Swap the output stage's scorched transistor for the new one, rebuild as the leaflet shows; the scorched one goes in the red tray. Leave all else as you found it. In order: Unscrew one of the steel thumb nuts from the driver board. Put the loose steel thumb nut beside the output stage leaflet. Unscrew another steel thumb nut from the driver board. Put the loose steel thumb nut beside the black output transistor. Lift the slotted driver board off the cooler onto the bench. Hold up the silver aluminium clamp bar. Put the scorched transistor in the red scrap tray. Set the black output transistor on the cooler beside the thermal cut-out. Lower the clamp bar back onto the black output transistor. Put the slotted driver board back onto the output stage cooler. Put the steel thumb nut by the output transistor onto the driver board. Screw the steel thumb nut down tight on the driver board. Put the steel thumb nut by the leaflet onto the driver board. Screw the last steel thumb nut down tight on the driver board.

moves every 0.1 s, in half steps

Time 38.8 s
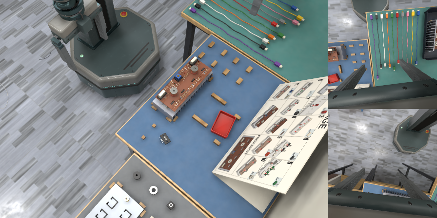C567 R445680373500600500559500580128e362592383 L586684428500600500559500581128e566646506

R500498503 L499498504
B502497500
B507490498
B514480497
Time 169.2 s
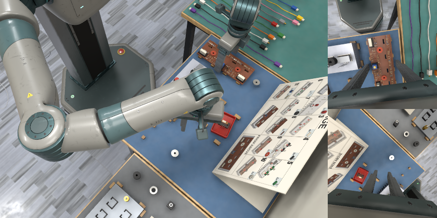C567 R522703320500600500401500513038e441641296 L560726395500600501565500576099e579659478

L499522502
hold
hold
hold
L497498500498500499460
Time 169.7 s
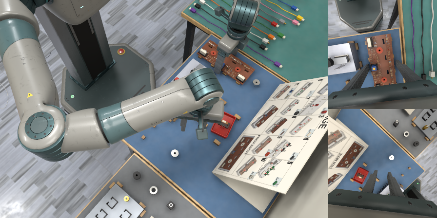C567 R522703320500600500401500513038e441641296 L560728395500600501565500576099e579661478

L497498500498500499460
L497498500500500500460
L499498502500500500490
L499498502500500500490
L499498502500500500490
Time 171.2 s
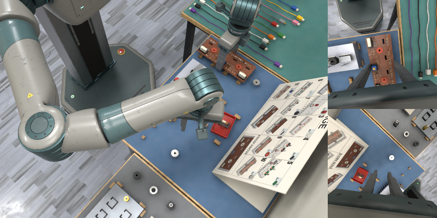C567 R522703320500600500401500513038e441641296 L560722395500600500565500576083e579658478

L498418499
L499418502
L497430500500508500500
L496446499500516500500
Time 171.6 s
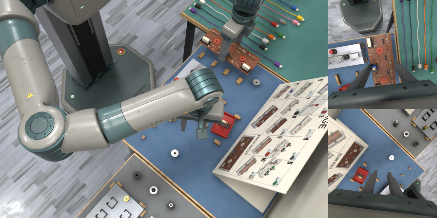C567 R522703320500600500401500513038e441641296 L560710395500600500566500575083e580651477

L491462495500524500500
L486472491500530500500
L480480486500534500500
L473484483500536500500
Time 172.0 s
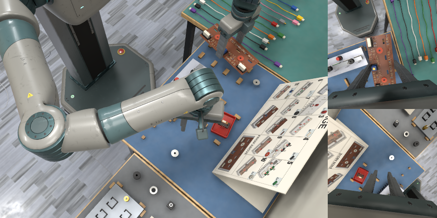C567 R522703320500600500401500513038e441641296 L558704393500600500579500561083e579648475

L464488475500538500500
L458490473500538500500
L453494469500536500500
L452496467500536500500e493492450
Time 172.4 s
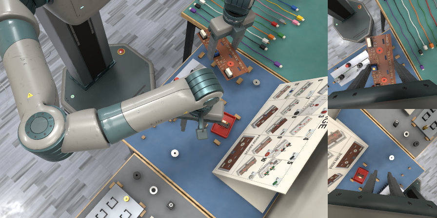C567 R522703320500600500401500513038e441641296 L550703388500600500591500541083e579648468

L453496466500536500500e490494450
L456496469500536500500
L458498473500536500500
L459498474500536500500
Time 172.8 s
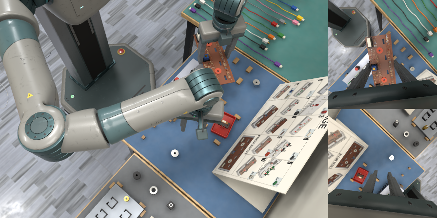C567 R522703320500600500401500513038e441641296 L544703383500600501598500522083e577647460

L461498472500538500500
L459498471500538500500
L459498471500536500500
L458498473499536502500
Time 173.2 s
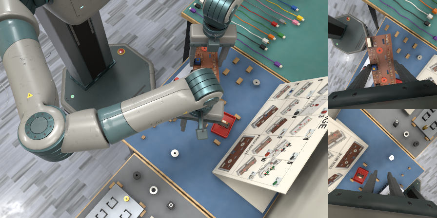C567 R522703320500600500401500513038e441641296 L536703377500600501600500496083e575647452

L458498473499536502500
L458498473499536502500
L455498470498536499500
L453500466498536499500
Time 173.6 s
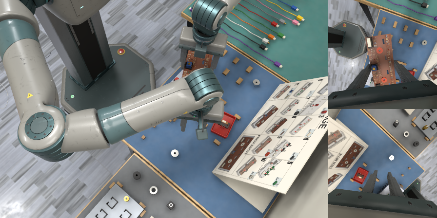C567 R522703320500600500401500513038e441641296 L528703372500600500596500473083e572647444

L454504467500538500500
L459506471500536500500
L467510477500536500500
L474512484498536499500
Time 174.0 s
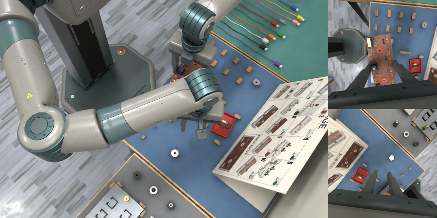C567 R522703319500600501401500513038e441641296 L521705366500600501588500452083e568648436

L482512490499532502500
L488512495499528502500
L493510499500522500500
L497508500500516500500
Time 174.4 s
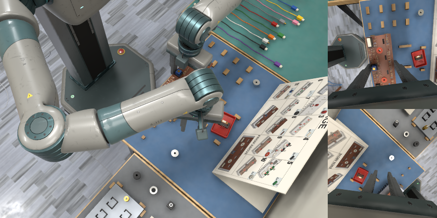C567 R522703319500600501401500513038e441641296 L519707365500600500578500438083e567650434

hold
hold
L499498502
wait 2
L497500503
L497504503
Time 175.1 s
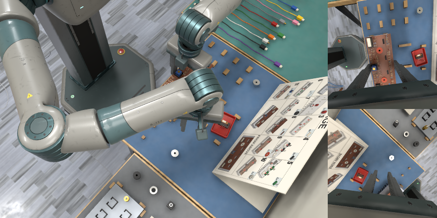C567 R522703319500600501401500513038e441641296 L519708365500600500577500436083e567651434

L497508503
L497510503
L499510502
L500510503
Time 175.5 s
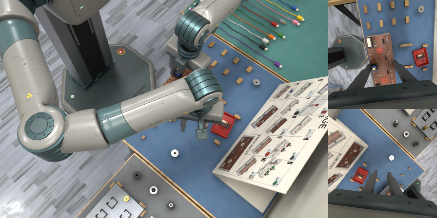C567 R522703319500600501401500513038e441641296 L519710365500600500577500436083e567652434

L500510503
L500510503
L499510502e500502500
L499510502
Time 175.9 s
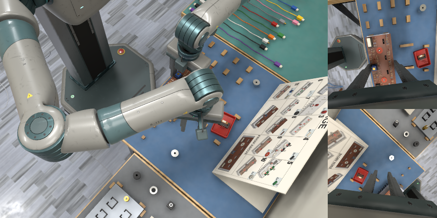C567 R522703319500600501401500513038e441641296 L519712365500600500577500436083e567653434

L499508502
L499508502
L499508502
L500506503
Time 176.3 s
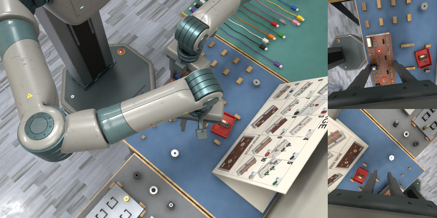C567 R522703319500600501401500513038e441641296 L519714365500600500577500436083e567654434

L500504503
hold
L499500502498502499516
hold
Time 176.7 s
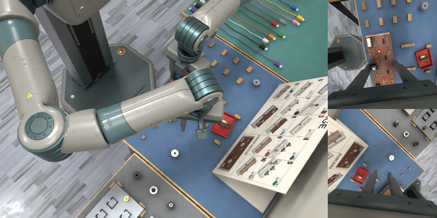C567 R522703319500600501401500513038e441641296 L519715365500600500577500436099e567654435

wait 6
L499498504
hold
hold
hold
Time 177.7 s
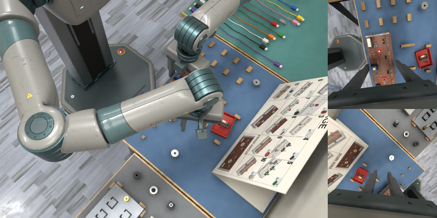C567 R522703319500600501401500513038e441641296 L519715365500600500576500435099e567654435

L499478502
R497500500 L499460502500498500500
R489512488 L500444500500494500500
R475528474 L504442501500486500500
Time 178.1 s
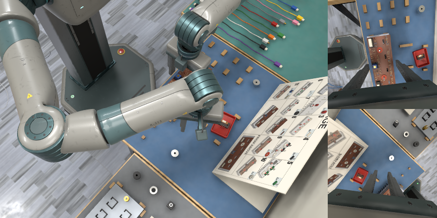C567 R522703319500600500401500513038e440641296 L519710365500600500577500436099e567651434

R459550453 L526446503500460500500
R448564441 L557456503500430500500
R451562446 L594470506500408500500
R464546459 L624484507500400500492
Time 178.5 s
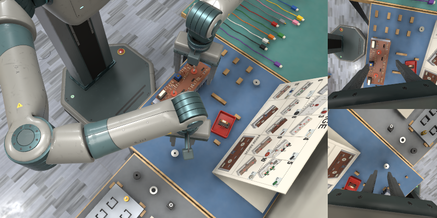C567 R514714309500600501401500514038e431647292 L528702365500600500595500468099e569646438

R478526479 L642494511500396500500e525494557
R489510491 L647498511500392500488e522494555
L647498511500390500500
L646500509500388500488
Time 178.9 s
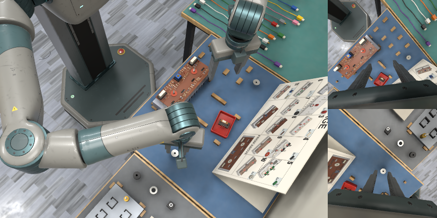C567 R511717306500600501401500513038e428649291 L551701366499600500597500525079e574645448

L644500508501390498500
L634500508500396497468
L606504507500416497500
L569508505500438497500
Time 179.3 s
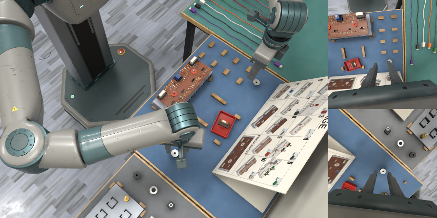C567 R511717306500600501401500513038e428649291 L578702368499600501555500583035e575645452

L531506503500466497500
L510502501
hold
hold
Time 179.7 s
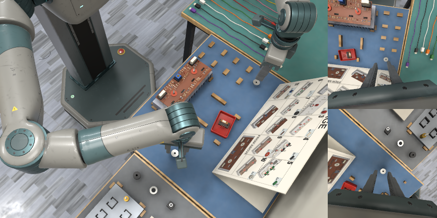C567 R511717306500600501401500513038e428649291 L582703368500600501542500591035e575646452

R496516502
R494532501
R492542501
R494538501
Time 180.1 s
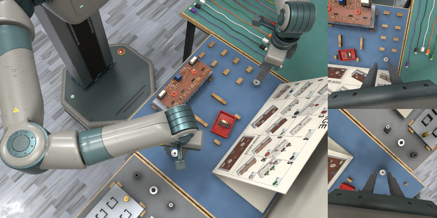C567 R511722306500600501401500513038e427651291 L582703368500600501542500591035e575646452

R497524500 L499498502
R499510502
hold
hold
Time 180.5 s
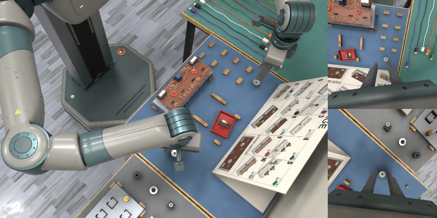C567 R511725306500600501401500513038e427653291 L582703368500600501542499591035e575646452

R499498502498500499462
hold
hold
hold
hold
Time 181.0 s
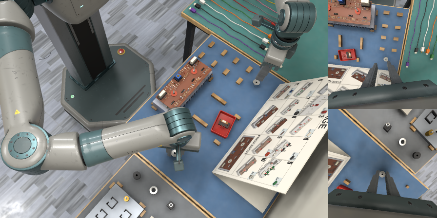C567 R511725306500600500401500513022e426653291 L582703368500600501542499591035e575646452

hold
R499478502
R499458502
R499440502
R499434502
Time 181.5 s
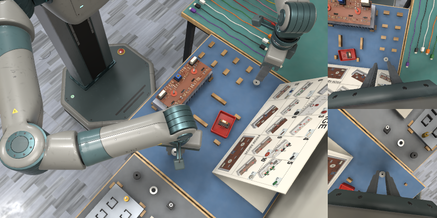C567 R511720306500600500401501513022e426651291 L582703368500600501542499591035e575646452

R499432502
R500430503502494501500e509462502 Le499502494
R498434509500470503500
R496438520499440502500
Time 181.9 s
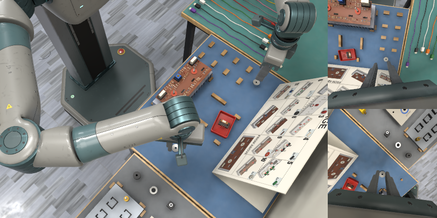C567 R511708306500600500400500508022e427644291 L582703368500600501542499591035e575646452

R494446547500412500500
R491450576500396500500
R489464608500392500500e524482509
R486474629500394500500e520488507 Le498496496
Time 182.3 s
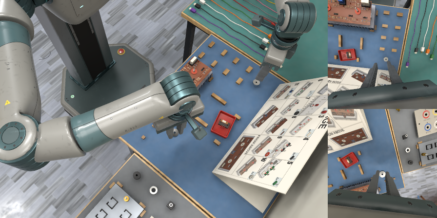C567 R509699318500600499413500451022e429640292 L582703368500600501542499591035e575646452

R485486643502394501500e546494517
R483494645502392501500e557504522
R484506638502392501500e560508524
R486516623502398501500
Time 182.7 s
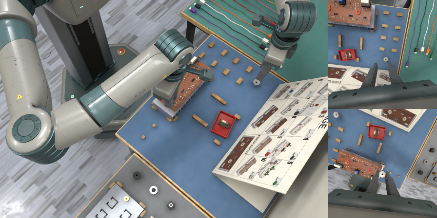C567 R507698343500600499463499407022e438639295 L582702368500600501542499591035e575645452

R488524586502416501500
R493524549502438501500
R497516519502466501500
R498506506503484500500
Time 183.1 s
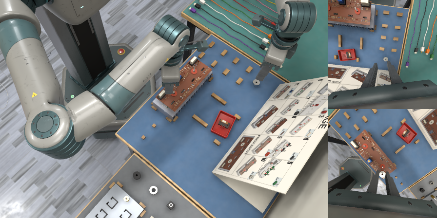C567 R505702354500600499503499400022e443642297 L582703368500600501542500591035e575645452

hold
hold
hold
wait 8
R497500500
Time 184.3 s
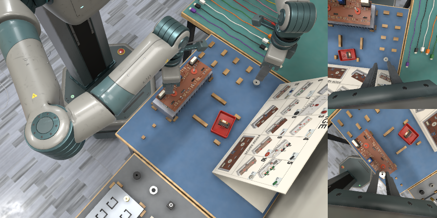C567 R505702354500600501507501400022e443643297 L582703368500600501542500591035e575645452

hold
hold
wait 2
R503498500
R507498501
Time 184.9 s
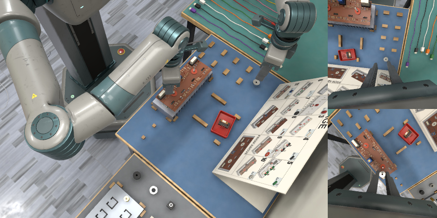C567 R506703354500600501507501400022e443643297 L582703368500600501542500591035e575645452

R512498502
R513498503498500499500
R512498502
R512498502
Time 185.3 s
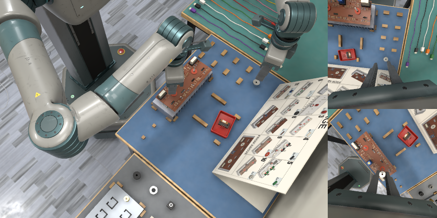C567 R508703354500600500507500400022e445643298 L582703368500600501542500591035e575645452

R509498502
R509500502
R506504502
R502510501
